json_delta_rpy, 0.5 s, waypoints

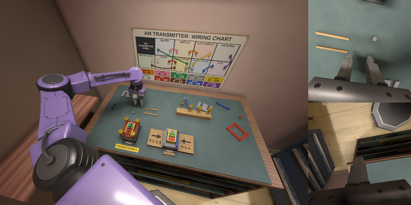R 370 -340 202, 1 0 -100, -42 91 0, 0. L 485 434 80, -3 -2 -100, -42 91 -1, 32. Base. Head 36 48. Camera 114 46 663, 54 39 -74, 58 -81 0

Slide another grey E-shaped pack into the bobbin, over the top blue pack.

{"right": {"position": {"x": -0.1, "y": -0.1, "z": -0.2}}, "left": {"position": {"x": 60.9, "y": 161.0, "z": -30.7}, "rotation": {"roll": 0.0, "pitch": 0.9, "yaw": 0.3}, "grip": 0.40}}
